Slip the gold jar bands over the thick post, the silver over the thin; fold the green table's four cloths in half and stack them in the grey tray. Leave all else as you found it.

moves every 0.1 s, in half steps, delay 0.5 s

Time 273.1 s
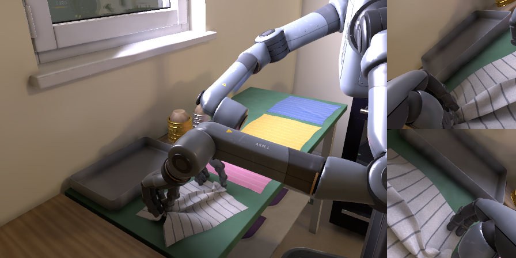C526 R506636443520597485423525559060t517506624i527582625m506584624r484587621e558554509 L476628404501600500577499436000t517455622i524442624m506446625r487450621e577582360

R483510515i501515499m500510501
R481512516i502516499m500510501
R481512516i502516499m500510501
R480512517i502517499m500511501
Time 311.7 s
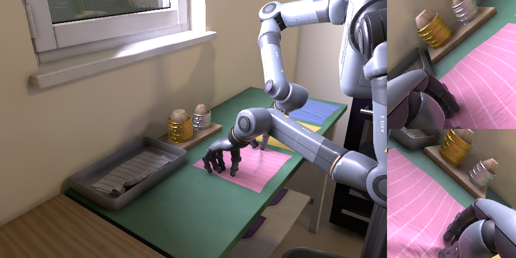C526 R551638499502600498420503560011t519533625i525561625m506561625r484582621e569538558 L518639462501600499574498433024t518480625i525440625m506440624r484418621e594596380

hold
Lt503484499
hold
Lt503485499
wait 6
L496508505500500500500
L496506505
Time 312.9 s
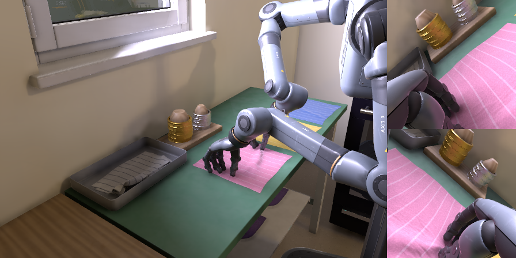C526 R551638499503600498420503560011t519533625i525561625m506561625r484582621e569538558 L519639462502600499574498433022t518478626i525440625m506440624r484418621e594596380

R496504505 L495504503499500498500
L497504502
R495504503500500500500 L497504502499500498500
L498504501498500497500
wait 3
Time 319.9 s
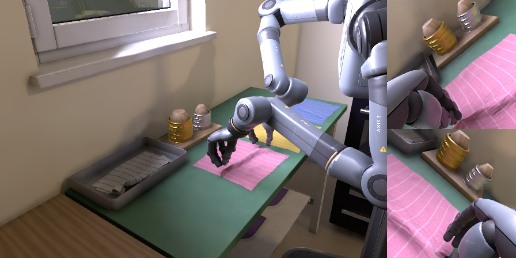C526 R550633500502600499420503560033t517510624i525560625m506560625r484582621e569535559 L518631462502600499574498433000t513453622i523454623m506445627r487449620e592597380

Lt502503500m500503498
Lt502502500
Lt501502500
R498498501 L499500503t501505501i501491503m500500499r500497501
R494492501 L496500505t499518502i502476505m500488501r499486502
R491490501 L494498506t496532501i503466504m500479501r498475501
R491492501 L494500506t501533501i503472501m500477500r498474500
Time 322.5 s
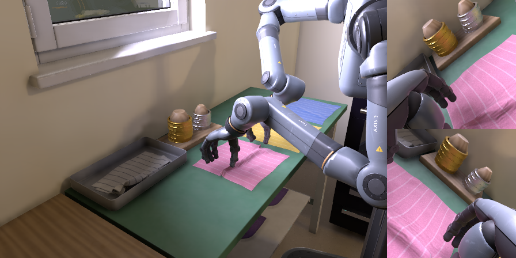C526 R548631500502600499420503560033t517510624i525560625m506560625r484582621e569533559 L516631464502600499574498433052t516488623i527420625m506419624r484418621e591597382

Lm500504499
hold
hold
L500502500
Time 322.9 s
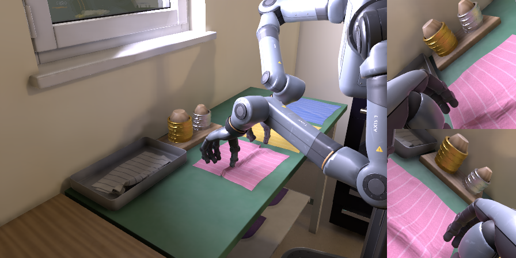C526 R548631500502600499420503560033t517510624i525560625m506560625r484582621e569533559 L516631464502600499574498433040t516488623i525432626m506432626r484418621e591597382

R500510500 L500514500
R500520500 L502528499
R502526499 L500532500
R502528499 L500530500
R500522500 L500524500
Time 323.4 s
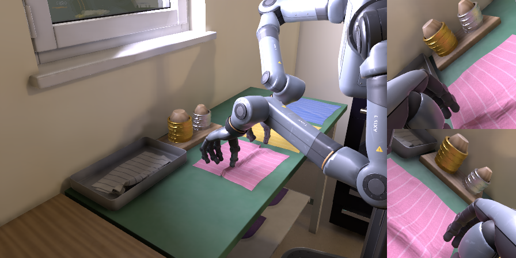C526 R548631500502600499420503560033t517510624i525560625m506560625r484582621e569533559 L516631464502600499574498433032t516488623i525439625m506440625r484418621e591597382

R500516500 L502518499
R500510500 L502512499
R502508499 L502510499
R502506499 L502508499
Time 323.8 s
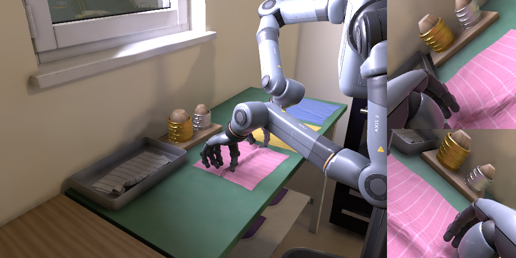C526 R548635500502600499420503560033t517510624i525560625m506560625r484582621e569536558 L516636464502600499574497433032t516488623i525439625m506440625r484418621e591597382

R502506499499500498500
R502504499
L502506499
hold
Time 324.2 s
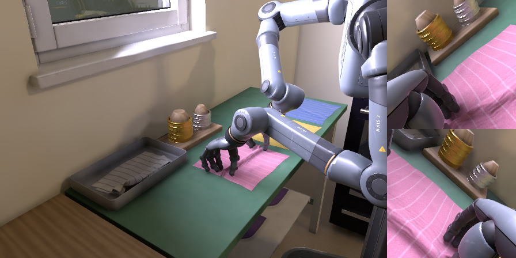C526 R548638500502600499420502560033t517510624i525559624m506560624r484582621e569538558 L516639464501600499574499433031t516488623i525440625m506440624r484418621e592597382

hold
L502506499498500501500
L502506499501500502500
hold
L502506499
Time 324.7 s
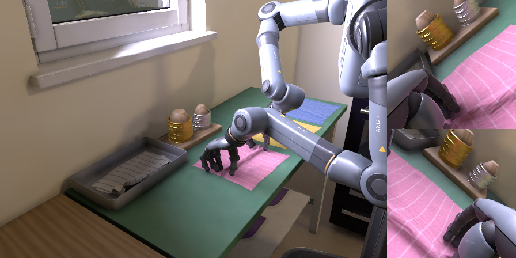C526 R548638500502600499420502560033t517510624i525560624m506560624r484582621e569538558 L516639464502600499574498433031t516488623i525440625m506440624r484418621e592597382

hold
hold
Lt503480501
hold
Lt503480500
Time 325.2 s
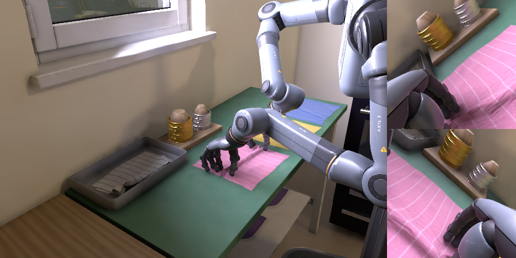C526 R548638500502600499420502560033t517510624i525560625m506560624r484582621e569538558 L516639464500600500574500433031t516488623i525440625m506440624r484418621e593597381

hold
hold
hold
L498508504501500502500
hold
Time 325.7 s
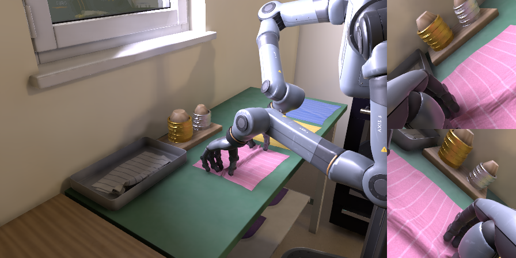C526 R548638500502600499420502560033t517510624i525560625m506561625r484582621e569538558 L517639463501600500574499433024t517481625i525440625m506440625r484418621e593597381

Lt504483497
Lt506472494
Lt507466491
Lt506468489
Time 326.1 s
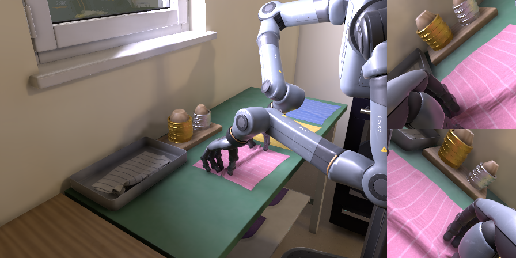C526 R548638500502600499420502560033t517510624i525560625m506561625r484582621e569538558 L517639463501600499574498433021t517477626i525440625m506439625r484418621e593597381

L498506501t501498499
Lt499507501
Rt503517500 L498506501t499509502
Rt503522501
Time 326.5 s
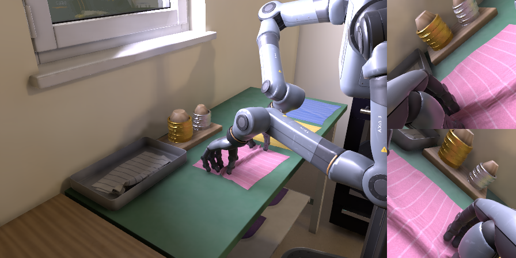C526 R548638500502600499420502560033t517510624i525560625m506561625r484582621e569538558 L517639463501600499574499433008t520465624i525440625m506440625r484418621e593597381

Rt503522500 Lt499504501
hold
hold
hold
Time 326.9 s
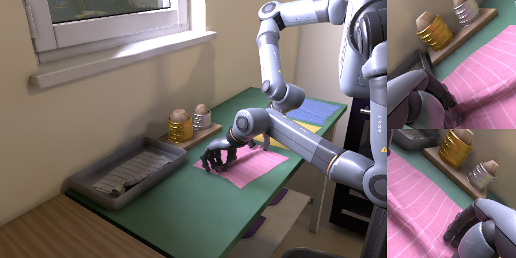C526 R548638500502600499420502560033t517511624i525560625m506560624r484582621e569538558 L517639464500600500574500433001t521458622i525440625m506441624r484418621e593597381

hold
hold
hold
hold
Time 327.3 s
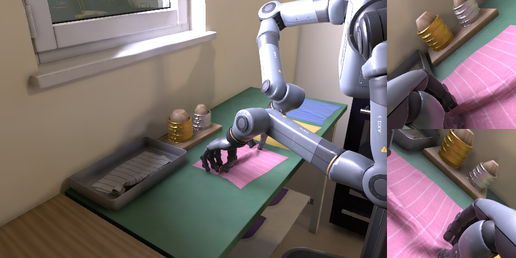C526 R548638500502600499420502560013t519531624i525561625m506560625r484582621e569538558 L517639464500600500574500433006t520463623i525441625m506441624r484418621e593597381

Rt497505500i500495500m500495500r500495500 Lt496498500i500505500m500504500r500505500
R500504500
Rt497506500i499494500m500495500r500495500 Lt497497500i500505500m500505500r500505500
R502504499t499506499i500498499m500495500r500495500 Lt499497500m500505500r500505500
Rt500507499m500495500r501494500 L502504496t500497500i500501499m500505500r500505500
Rt500507499m500494499r501494500 Lt500496500m500505500r500505500
Rt500507499m500498499r501494500 Lt500495500m500506500r500505500
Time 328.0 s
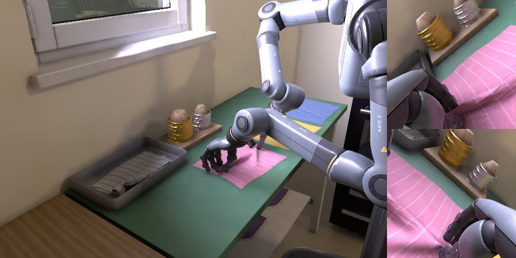C526 R548638500502600499420502560007t518535624i525559625m506558625r484580621e569538558 L516639464500600500574500433004t518463623i524442625m506442625r485421621e593597381

R503502498t501508497i500497499m500496498r501492500 L501506497t500494500m500501499r500505500
Rt503524490i499488496m500491496r501488500 Lt500493499m500503498r501506500
R500504500t505536480i498480491m500486493r501485499 Lt502483493i499508497m500507496r501510500
Rt506540476i498478489m500485492r501484499 L501504497t504469485i499517494m500513495r501514500
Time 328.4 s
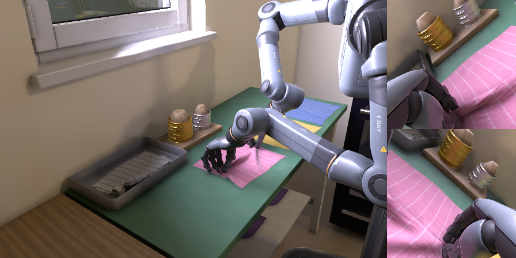C526 R548638500502600499420502560000t517539624i524557624m506555626r485573621e569538558 L516639464500600500574500433000t517461624i524444625m506446625r485427621e593597381

Lt507459475i498523489m500517492r501516500
Rt507538477i498479490 Lt507460476r501513499
L501506497
hold
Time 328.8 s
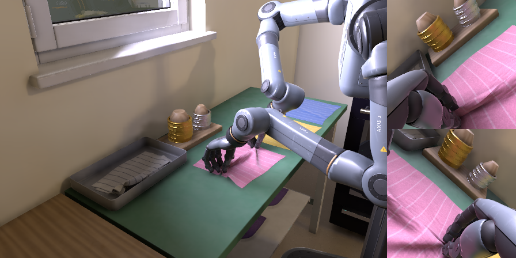C526 R548638500502600499420502560000t517542624i524556624m506555625r486562622e569538558 L517639464500600500574500433000t516459625i524443625m506446626r486433621e593597381

Lr500501500
hold
hold
hold
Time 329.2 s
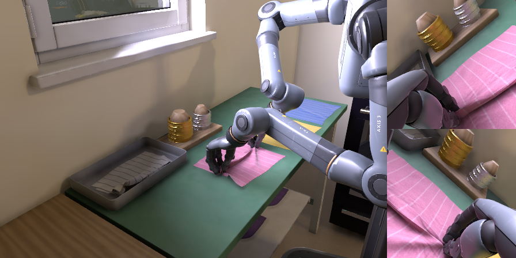C526 R548638500502600499420503560000t516543623i524555624m506555625r487549621e569537558 L516639464500600500574500433000t516458624i524446624m506447626r487451621e593597381

L501504497
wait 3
L501506497
hold
hold
R500494500 L501496497
R500486500 L501488497
R500480500 L499480498
R502478499 L500476500
R500478500 L500476500
R500478500 L498478501
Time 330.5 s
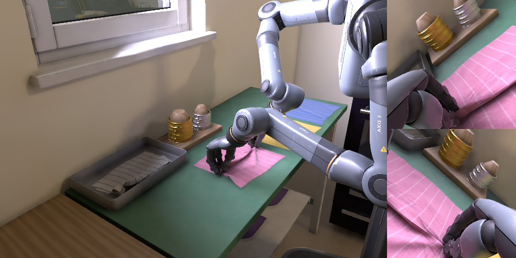C526 R548638500502600499420503560000t516543623i524555624m506555625r487549621e569537558 L516639464500600500574500433000t516458624i524446624m506447626r487453621e593597381

R500478500 L500480500
R500480500 L500480500
R501488502 L499488498
hold
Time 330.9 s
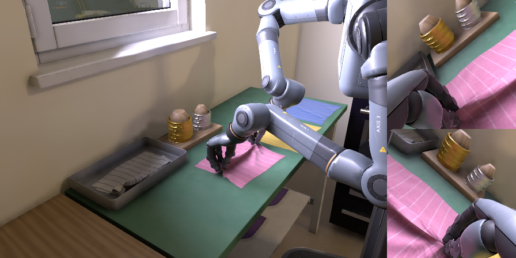C526 R548634500502600498420503560000t516544623i524554624m506555625r487549621e569535559 L517635464500600500574499433000t516458624i524446624m506447626r487453621e593597381

L500500500
hold
R500498500 L500498500
R500486500 L500486500
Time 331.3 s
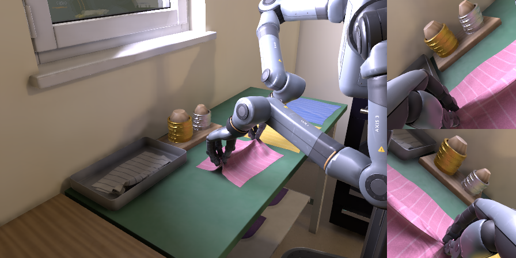C526 R548629500502600498420503560000t516544623i524554624m506555625r487549621e569531560 L517630464500600500574499433000t516458624i524446624m506447626r487453621e591597381

R500470500501498502500 L502470499
R497452499502496503500 L501452497501498502500
R495438499502494503500 L501438497502496503500
R490430495503494505500 L496428493502496503500
R482428490504496507500 L490426487504496502500
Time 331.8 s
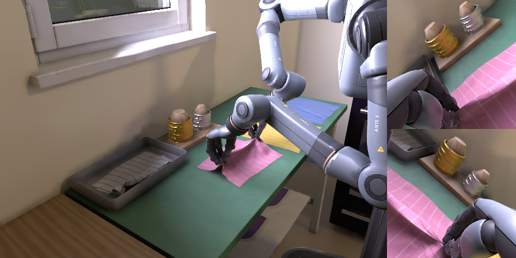C526 R548628500502600499420503560000t516544623i524554624m506555625r487549621e569531560 L517629464501600500574499433000t516458624i524446624m506447626r487453621e591597381

R474430483506498506500 L480430479505498504500
R464436475507498508500 L469434472507500508500
R456448466506500510500 L462446464507500508500
R452460459505500509500 L456456458507500508500
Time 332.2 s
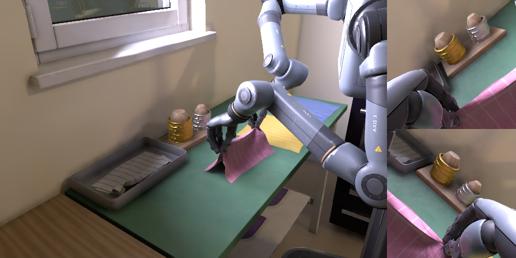C526 R547616500500600500418500557000t516544623i524554624m506555625r487549621e570524561 L517618463499600501576501434000t516458624i524446624m506447626r487453621e590597382

R447474455506500506500 L451472453504500507500
R444484450504500507500 L445484447504500507500
R441492444504500507500 L443492443506500506500
R442496442504500507500 L444498442505498504500
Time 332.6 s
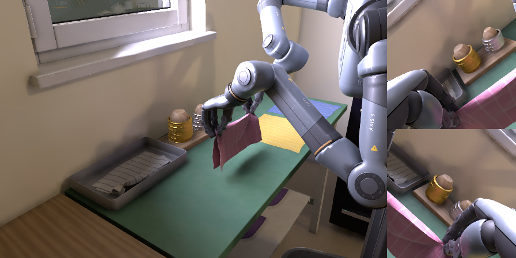C526 R540601496494600504417492556000t516544623i524554624m506555625r487549621e569515559 L511602458494600505576508436000t516458624i524446624m506447626r487453621e585597382

R442498442504500507500 L443498441503498505500
R441498444502498508500 L442496442504500507500
R441496444501498506500 L443496443504500507500
R442496446503500505500 L442498446504500507500
